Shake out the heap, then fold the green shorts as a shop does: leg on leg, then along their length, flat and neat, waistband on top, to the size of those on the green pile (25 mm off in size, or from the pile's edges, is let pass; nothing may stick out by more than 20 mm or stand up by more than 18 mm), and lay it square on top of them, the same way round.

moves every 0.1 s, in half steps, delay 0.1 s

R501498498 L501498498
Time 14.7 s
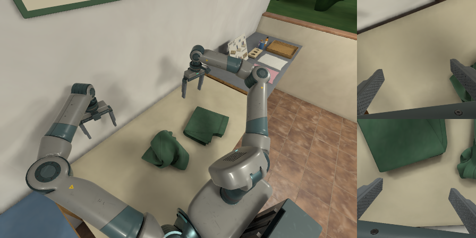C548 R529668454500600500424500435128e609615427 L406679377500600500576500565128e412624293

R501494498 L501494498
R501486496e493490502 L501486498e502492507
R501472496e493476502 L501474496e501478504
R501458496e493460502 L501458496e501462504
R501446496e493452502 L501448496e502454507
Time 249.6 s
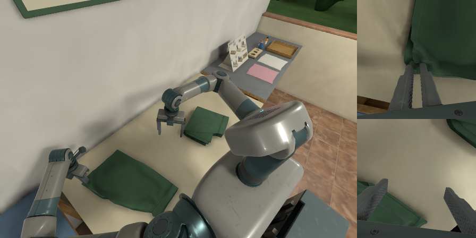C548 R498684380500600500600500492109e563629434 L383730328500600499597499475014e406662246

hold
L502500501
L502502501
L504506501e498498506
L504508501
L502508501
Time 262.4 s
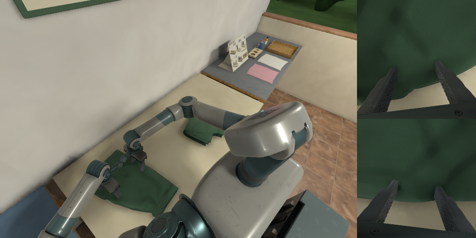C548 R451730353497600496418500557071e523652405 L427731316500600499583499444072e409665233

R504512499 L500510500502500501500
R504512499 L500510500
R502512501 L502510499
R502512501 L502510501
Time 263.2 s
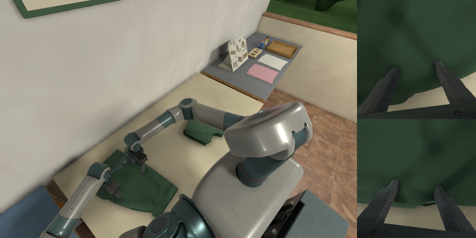C548 R451735353497600496418500557071e523654404 L426736316500600500583500444072e409665233

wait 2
L502500499
R502500501 L502502499
R502504501 L502504499
L502506501
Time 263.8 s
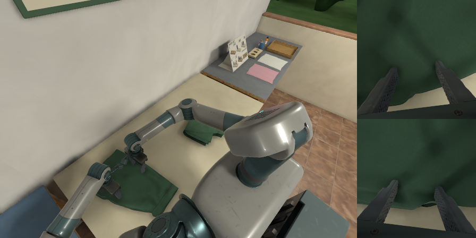C548 R451736353497600496418500557071e523655403 L426736316500600500583500443072e409666233

R502506499 L502508501
hold
R502504499
R502504501
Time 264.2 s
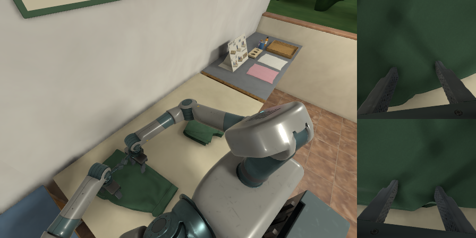C548 R451737353497600496418500557071e523655403 L426737316500600500582500443072e410666233

L502504499
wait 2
R502504499
hold
R502504499500500500490 L502504501500500500490
L502504501500500500490
R502506501500500500497 L502504501500500500490
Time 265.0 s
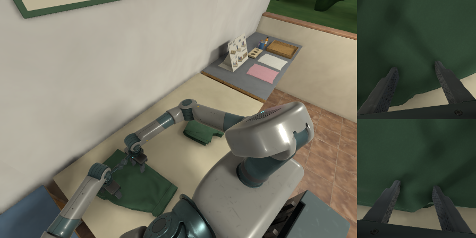C548 R451737353497600496418500557061e523655403 L426737316500600500582500443063e410666233

hold
L502506499500500500497
R504504501
R504504501500500500490 L502504499500500500490
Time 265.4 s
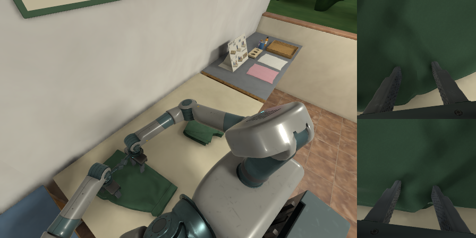C548 R451737353497600496418500557059e523655403 L426737316500600501582500443059e410666233

hold
R502504501500500500497 L502504499500500500497
R502506501
R502506501500500500490 L504506499498500499490
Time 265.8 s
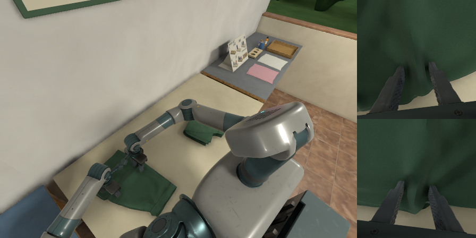C548 R451737353497600496418500557047e523655403 L426737316500600501582500443047e410666233

hold
R504504501500500500497 L502504499500500500497
hold
hold
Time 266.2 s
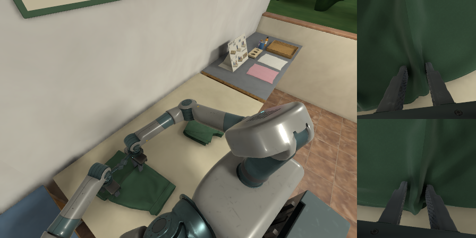C548 R451737353497600496418500557035e522655403 L426737316500600501582500443035e410666233

hold
R504506501500500500490 L502506499498500499490
R504504501500500500490 L502504499498500499490
R504506501500500500490 L504504499498500499492
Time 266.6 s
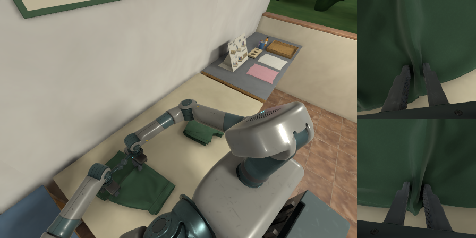C548 R451737353497600496418500557026e523655403 L426737316500600501582500443026e410666233

R504506501500500500490 L502506499500500500500
R504506501500500500493 L504506499500500500491
R504504501 L504504499500500500491
hold
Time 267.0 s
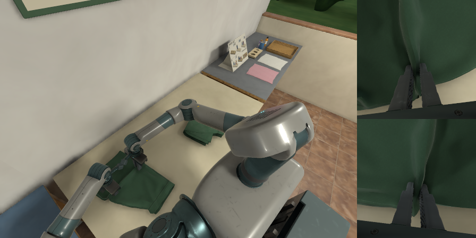C548 R451737353497600496418500557012e523655403 L426737316500600501582501443013e410666233

R502506501500500500494
L504506499498500499493
hold
R502504501 L505506497
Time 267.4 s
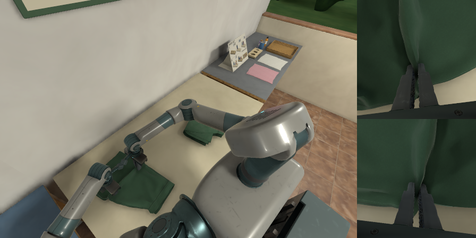C548 R451736352497600496417500556009e522655403 L426736316499600501582501443008e410666233

R502504501500500500497
hold
L505504497
hold
hold
hold
L505506497
hold
hold
R502506501 L505504497
hold
hold
L505506497
R502504501
hold
hold
hold
L505504497
hold
hold
hold
L505506497
hold
hold
R502506501 L505504497
hold
hold
L503506497
R502504501
hold
hold
L505504497
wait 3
L505506497
hold
hold
R502506501 L505504497
hold
hold
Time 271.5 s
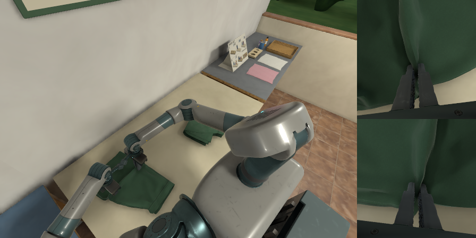C548 R451736352497600496417500556008e522655403 L426736316500600500582501443008e410666233

L503506497
R502504501
hold
hold
L505504497
hold
hold
hold
L505506497
hold
hold
R502506501
L505504497
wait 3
R502494501 L503494497
R502482501 L503484497
R501468502 L502468499
R504456501 L502456499
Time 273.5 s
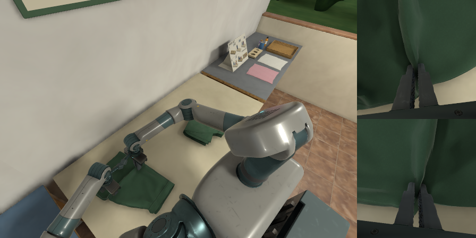C548 R451736352497600496417500556008e522655403 L426736316500600500582500443007e409665233

R504450501 L504450501
R504448499 L504448501
R502448501 L502450501
R502450501 L502450499
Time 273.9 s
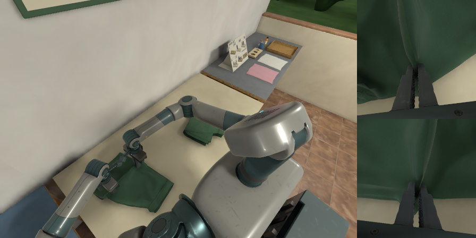C548 R451728353497600496417500556008e522650405 L426728316500600500582500443007e408662233

R502448501 L502450499
R504450499 L502450499
R504458499 L502456501500500500500
R502468501 L502466501
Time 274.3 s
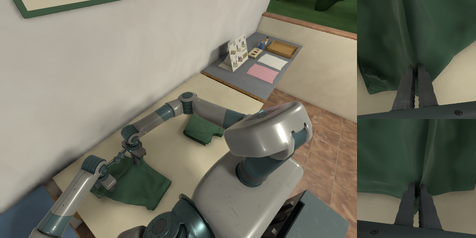C548 R451719353497600496417500556008e522645406 L426719316500600500582500443007e406659234

R502480499 L502480499
hold
hold
hold
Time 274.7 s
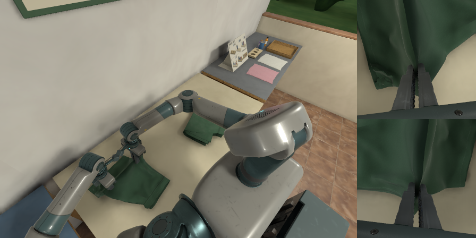C548 R451715353497600496417500556008e521643407 L426715316500600500582500443007e406657234

hold
R502486501 L502484501
R502470501 L502470501
R502452501 L502452501
R504442501 L504442499
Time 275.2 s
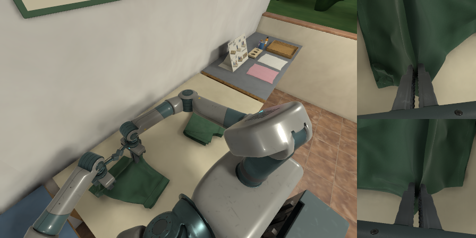C548 R451713353497600496417500556008e521641407 L426713316500600500582500443007e405657235

R504436499 L502436499
R504434499 L504434499e486462513
R504434499 L502434501e483450510
R502434501 L502434501e485452510
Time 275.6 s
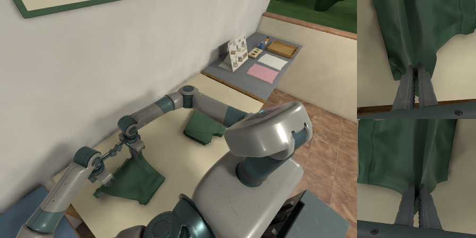C548 R451704353497600496417500556008e521635408 L426704316500600500582500443007e404652236

R502434501 L502434499e487452511
R502434501 L504434499e487452509
R502434499 L504434499e487446509
R504434499 L504432499e488442507
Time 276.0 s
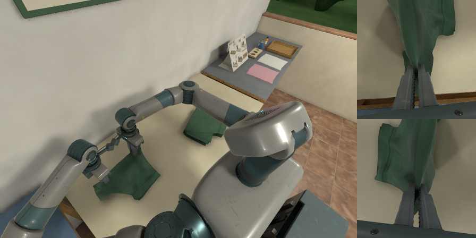C548 R451691353497600496417500556008e520628408 L426691316500600500582500443007e401643237

R504434499 L502432499e490450506
R504434499 L502434501e492448508
R502434499 L502434501e494448509
R502434501 L502434501e494442507
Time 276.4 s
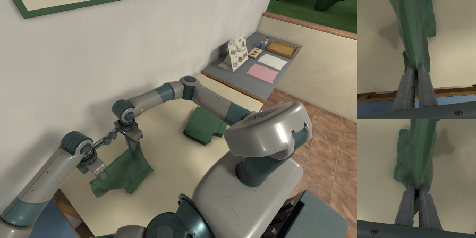C548 R451680353497600496417500556008e520621408 L426679316500600500582500443007e399633239

R502434501 L504432499e496444507
R504436499 L504436499e497454505
R504444499 L504444499e497464505
R504456499 L504458501e498476508
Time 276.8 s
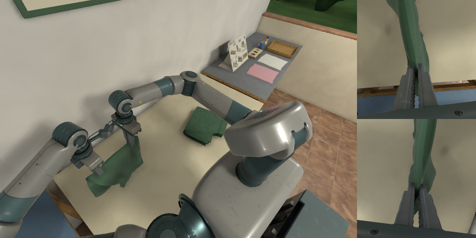C548 R451668353497600496417500556008e519614408 L426668316500600500582500443007e398623239

L502474499e499486504
R502488501 Le499494504
hold
hold
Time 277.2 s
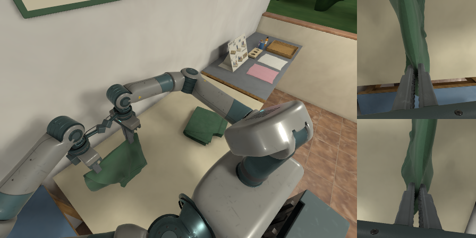C548 R451663353497600496417500556008e519611407 L426663316500600500582500443007e398619240

L504498501
hold
hold
R504496499
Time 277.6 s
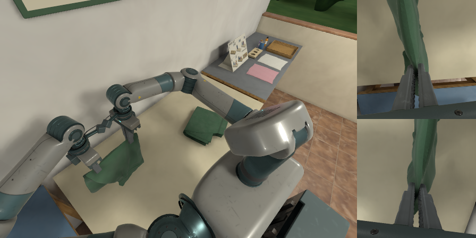C548 R451663353497600496417500556008e519611407 L426663316500600500582500443007e398619240

R506496500
hold
hold
hold
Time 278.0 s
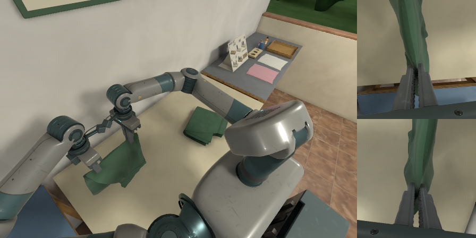C548 R451663353497600496417500556008e519611407 L426663316500600500582500443007e398619240

hold
L504498499
hold
hold
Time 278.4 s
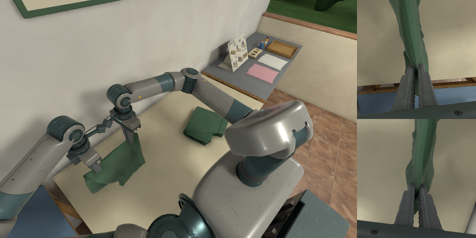C548 R451663353497600496417500556008e519611407 L426663316500600500582500443007e398619240

L504496501
hold
hold
hold
